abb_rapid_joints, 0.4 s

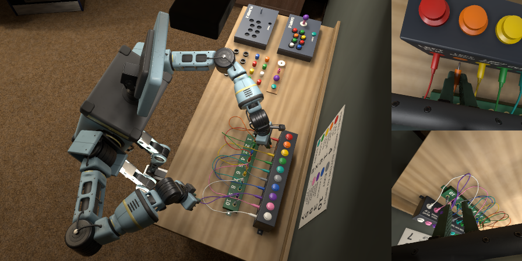R joints 146 69 -103 124 -81 69 -7, 471 -257 201, 35 30 -89, -85 49 -18, 20. L joints 129 21 -115 72 -92 60 -127, 688 154 64, 38 1 -92, -1 -100 -2, 11. Torso joints 400. Base. Camera 612 -593 1396, -18 45 -87, 93 36 -1
T_ROB_R: MoveAbsJ [145.6,68.6,-102.6,123.7,-81.0,69.4,-6.7], vmax, fine, tool0;
T_ROB_R: g_MoveTo 20.0;
T_ROB_L: MoveAbsJ [128.6,21.1,-114.9,71.9,-92.1,59.9,-126.9], vmax, fine, tool0;
T_ROB_L: g_MoveTo 11.0;
Set_torso [400.2];
Set_base [0.0,0.0,0.0];

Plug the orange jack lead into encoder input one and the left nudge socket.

T_ROB_R: MoveAbsJ [145.4,68.3,-102.7,123.3,-81.0,69.3,-6.9], vmax, fine, tool0;
T_ROB_L: MoveAbsJ [125.9,17.3,-113.2,61.3,-89.5,60.3,-133.9], vmax, fine, tool0;
T_ROB_L: g_MoveTo 0.0;
Set_base [-0.2,0.0,0.0];
